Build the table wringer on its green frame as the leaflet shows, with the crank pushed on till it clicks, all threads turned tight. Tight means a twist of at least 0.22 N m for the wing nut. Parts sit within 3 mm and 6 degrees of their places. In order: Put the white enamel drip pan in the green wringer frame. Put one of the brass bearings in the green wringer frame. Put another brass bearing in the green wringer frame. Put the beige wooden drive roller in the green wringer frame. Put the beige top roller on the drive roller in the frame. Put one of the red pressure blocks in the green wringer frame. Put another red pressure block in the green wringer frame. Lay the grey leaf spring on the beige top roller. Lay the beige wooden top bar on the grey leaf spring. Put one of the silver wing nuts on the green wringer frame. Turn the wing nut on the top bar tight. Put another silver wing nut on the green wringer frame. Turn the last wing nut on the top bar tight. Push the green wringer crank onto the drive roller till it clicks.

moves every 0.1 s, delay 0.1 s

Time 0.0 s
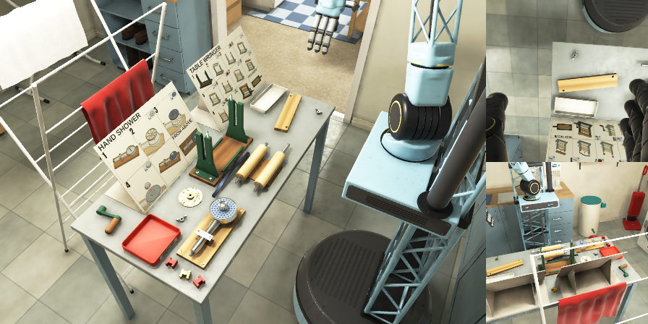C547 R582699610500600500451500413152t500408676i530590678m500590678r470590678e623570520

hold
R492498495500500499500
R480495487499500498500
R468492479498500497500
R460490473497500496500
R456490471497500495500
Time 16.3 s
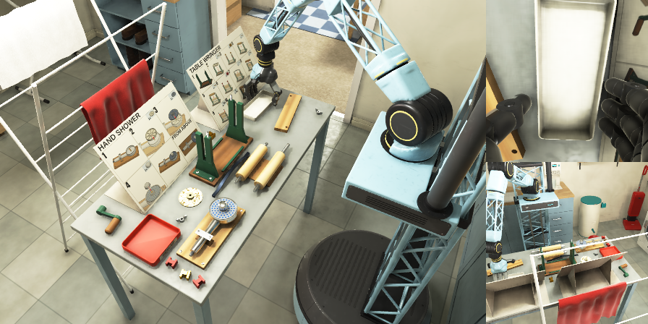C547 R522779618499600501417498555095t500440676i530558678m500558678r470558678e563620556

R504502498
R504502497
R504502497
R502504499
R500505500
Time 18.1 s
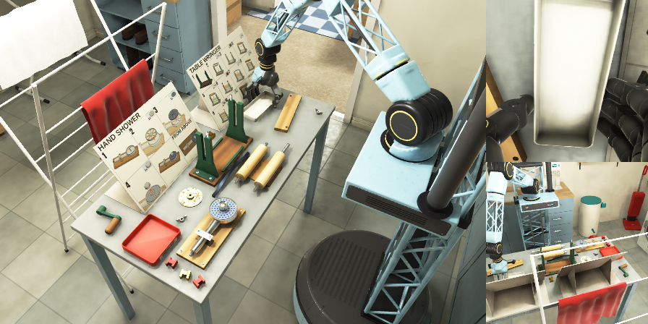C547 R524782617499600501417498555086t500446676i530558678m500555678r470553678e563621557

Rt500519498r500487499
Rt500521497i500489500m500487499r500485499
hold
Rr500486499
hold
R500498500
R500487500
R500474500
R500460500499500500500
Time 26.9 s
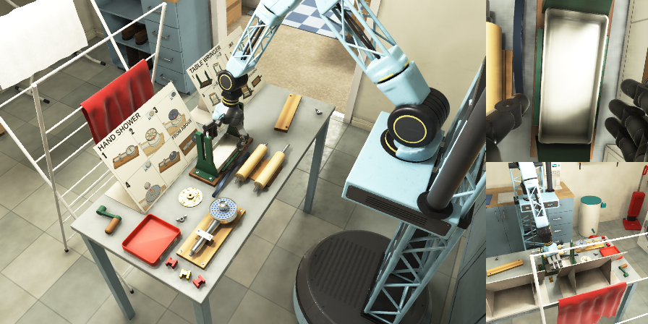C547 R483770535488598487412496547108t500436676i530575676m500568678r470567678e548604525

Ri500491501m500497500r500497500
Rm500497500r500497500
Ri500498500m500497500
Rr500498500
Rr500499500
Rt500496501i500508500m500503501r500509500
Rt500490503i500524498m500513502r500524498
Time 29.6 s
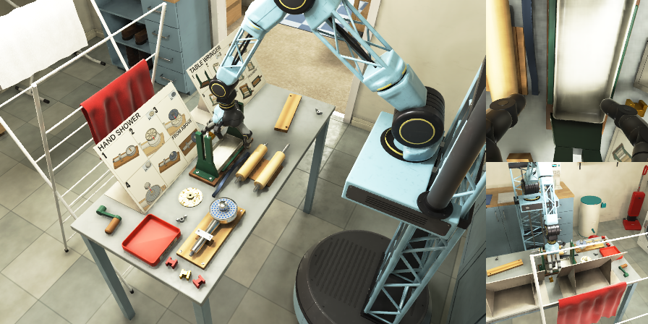C547 R489771538509599505413505549099t500433676i530624657m500556678r470624657e535604502

R507501502506501493500t500509500
R506502502507500493500t500500501i500499500m500495500r500499501
R506501502507500494500t500506500i500496503m500485499r500495505
R505500502506500494500t500499500i500501499m500500499r500501500
R505501502505500495500t500503499m500504500
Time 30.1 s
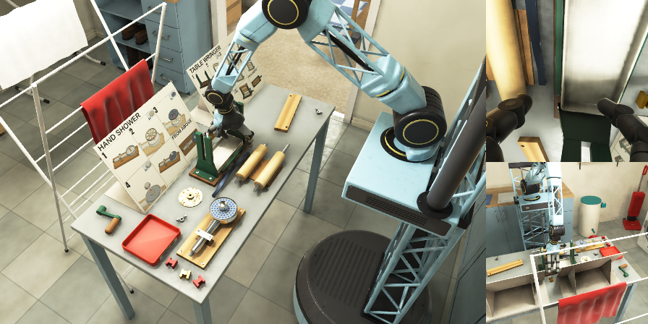C547 R493771539521596517414510550080t500442676i530622659m500546678r470623659e528608488

R504502501505500495500t500502499r500502498
R505501501505500496500
R504503501503500497500
R504506503502500497500t500501500r500503497
R503508503e492509492
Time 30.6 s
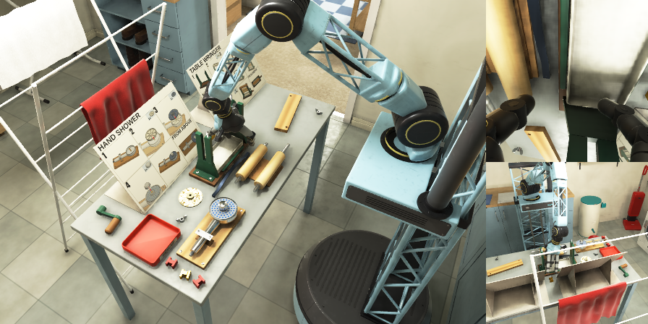C547 R496772540528593523415512551084t500445676i530625657m500552678r470622659e525611483

R503508501501500499500e494508494
R503507501e496506499
R502506502
R501504501
R500502500
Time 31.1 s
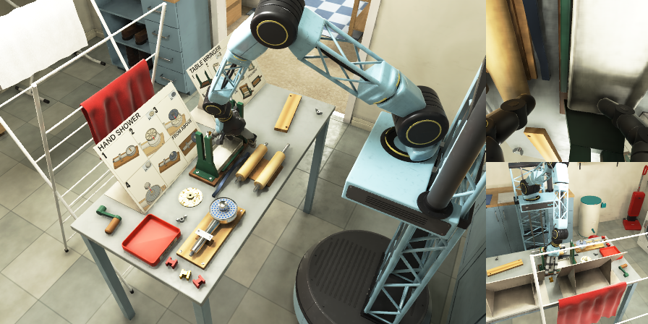C547 R497776542530592524415514552084t500445676i530625657m500552678r470622659e522615481

hold
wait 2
R501500501
R502500503
R502500504
R502500503
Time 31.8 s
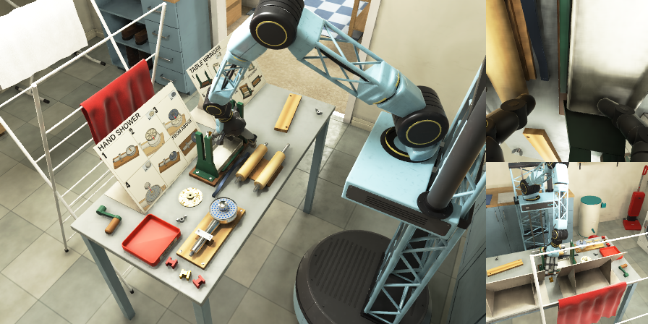C547 R497776542530592525415513552084t500445676i530625657m500552678r470622659e521615482

hold
hold
hold
R501500501
R501498501t500502500m500498500r500503497
R499489499t500506500m500495500
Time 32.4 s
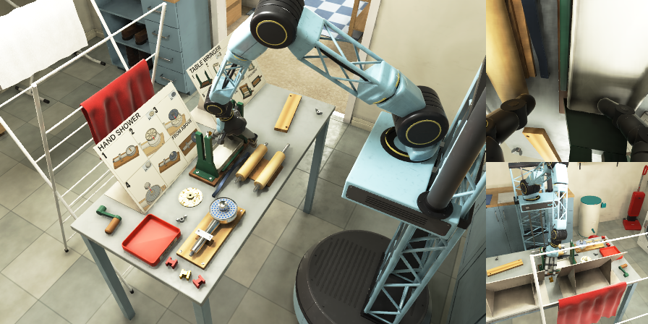C547 R498776543529592524415513551084t500445676i530625657m500552678r470622659e522615482

R498477497t500509500m500491500
R499464497t500511500m500489500r500503497
R500456498t500512500m500488500
R500450500t500512500m500488500
R499448500t500512500m500489500
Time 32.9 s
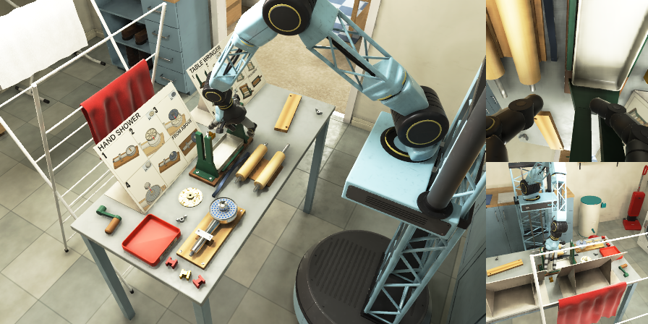C547 R498759542529593525415513551059t500458676i530625657m500540678r470621660e529605480

R500447500t500503500i500499501m500495499r500503497
R499446501t500509498i500494505m500486496r500501499
R495447504499500500500t500502500i500500501m500498500r500504496
R488451508498500502500t500502500m500498500r500504496
R476465516496500506500t500509498i500498502m500490498r500502498
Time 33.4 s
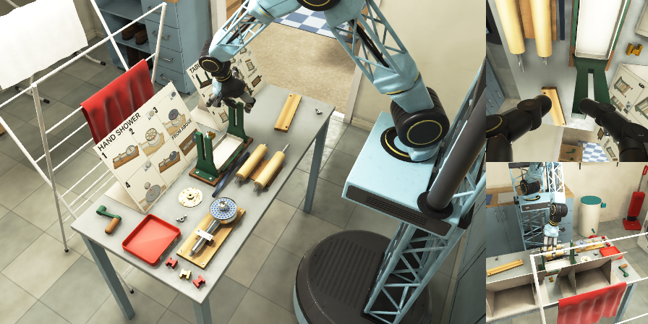C547 R496730543528593524415512551036t500467675i530622659m500527677r470620661e545589478

R465481523494500509500t500500501i500502499m500500501r500505496
R458497528493500510500t500500501m500504502
R457509528492500511500m500508502r500505496
R463523524491500513500r500504496
R472532520491500514500t500499500r500502498
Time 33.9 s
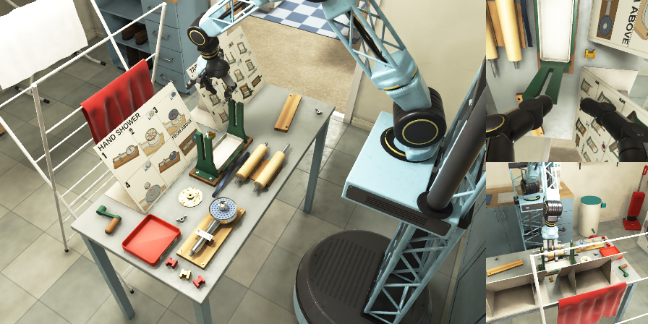C547 R474727556509599511413503550038t500469676i530624657m500529678r470623658e545592495

R484532512493500512500
R494527505495500509500
R499517501
R501509500499500503500
hold
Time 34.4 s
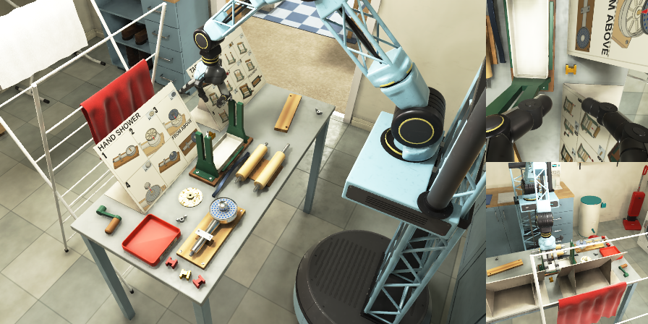C547 R470739559496600503413495550039t500468676i530624657m500530678r470624657e544596505

R500501500
hold
hold
R497512502
R494524503499501500500
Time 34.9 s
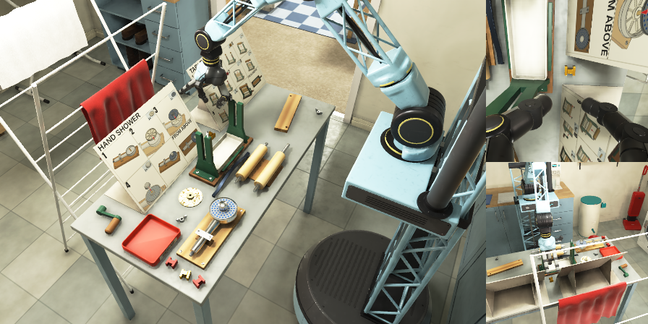C547 R469741559496600503413495550039t500468676i530624657m500530678r470624657e543597506

R491534505
R492536505499500500500
R495536504
R496534502499500501500
R498534500
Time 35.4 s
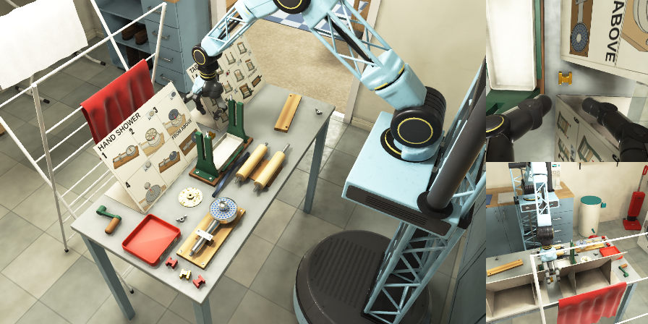C547 R465758562496600501414496550039t500468676i530624657m500530678r470624657e536608512

R499532500
R500528500
R500521500
R500513500
R500506500
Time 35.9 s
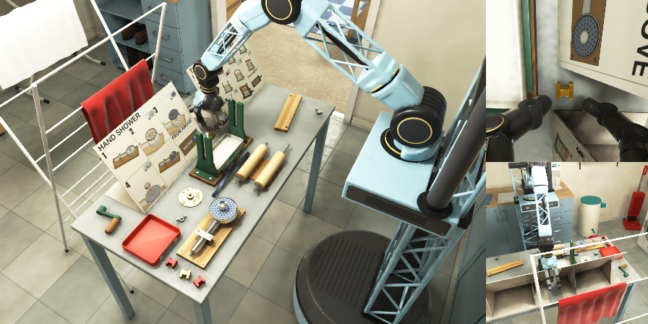C547 R465773562496600500414496550039t500468676i530624657m500530678r470624657e530618517

hold
hold
hold
hold
R501508500
R501516499
